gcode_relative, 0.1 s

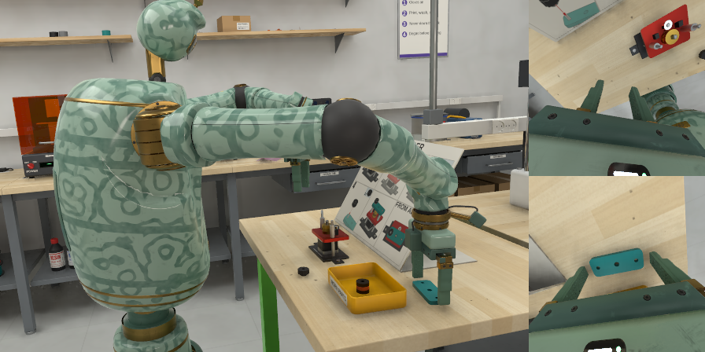R 541 -325 871, 0 0 -100, -22 -97 0, 110. L 438 95 1004, 1 0 -100, -69 -73 0, 46. Base. Camera 21 -1025 1262, 26 95 -19, 96 -28 -6

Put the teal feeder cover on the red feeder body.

T1 G91 G1 X0.1 Y-0.1 Z-1.3
T2 G91 G1 X-2.1 Y22.4 Z0.5
